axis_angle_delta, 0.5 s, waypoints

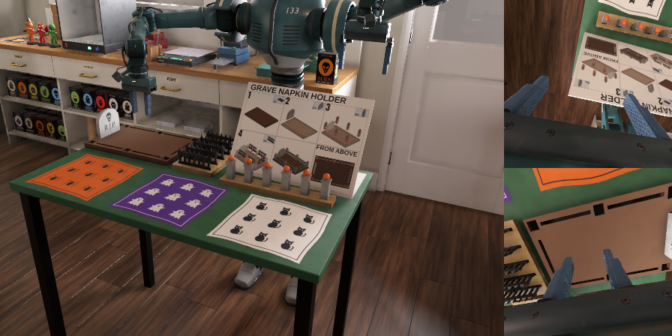R 449 -348 156, -1 0 -100, 2 -100 0, 44. L 374 371 373, 0 0 -100, 0 -100 0, 110. Base. Camera 1627 620 634, -82 -38 -42, -43 90 2

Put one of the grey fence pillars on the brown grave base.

right position: 4.1 19.4 -0.2; rotation: 0.00 0.00 1.00 0.5
base: 0.0 0.0 0.0
